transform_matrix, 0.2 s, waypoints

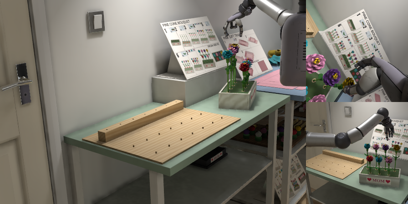R 349 -675 1084, -1 -13 -99, 97 -25 3, 56, tips 13 5 105, 20 74 105, 5 74 106, -8 34 55. Base. Camera 123 1290 1311, 30 -91 -27, -95 -30 -5
matrix: 0.250 0.968 -0.007 0.349 0.960 -0.249 -0.132 -0.675 -0.130 0.026 -0.991 1.084; gripper: 0.056; thumb: 0.013 0.005 0.105; index: 0.020 0.074 0.105; middle: 0.005 0.074 0.106; ring: -0.008 0.034 0.055
base: 0.000 0.000 0.000

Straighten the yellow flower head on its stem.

matrix: 0.417 0.908 -0.028 0.353 0.900 -0.417 -0.130 -0.707 -0.130 0.029 -0.991 1.080; gripper: 0.057
